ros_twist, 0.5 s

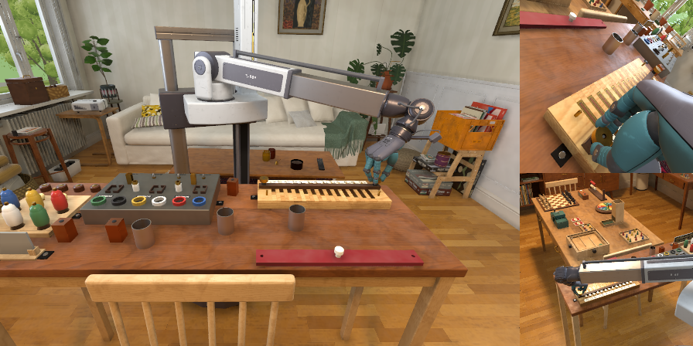R 653 393 68, 0 0 -100, -3 -100 0, 18, tips 15 30 122, 24 62 123, 6 65 123, -8 28 64, -17 30 57. Base. Camera 1192 -207 426, -84 31 -44, 34 94 2

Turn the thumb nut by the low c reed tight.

twist: {linear: {x: -0.001, y: 0.000, z: 0.000}, angular: {x: 0.00, y: 0.00, z: 0.20}}
gripper: {position: 0.021}
thumb: {thumb_x: -0.002, thumb_y: -0.048, thumb_z: 0.018}
index: {index_x: 0.005, index_y: 0.026, index_z: 0.006}
middle: {middle_x: 0.000, middle_y: 0.026, middle_z: 0.010}
ring: {ring_x: 0.000, ring_y: 0.000, ring_z: 0.003}
little: {little_x: -0.002, little_y: 0.000, little_z: -0.003}
cmd_vel: {linear: {x: 0.000, y: 0.000}, angular: {z: 0.000}}
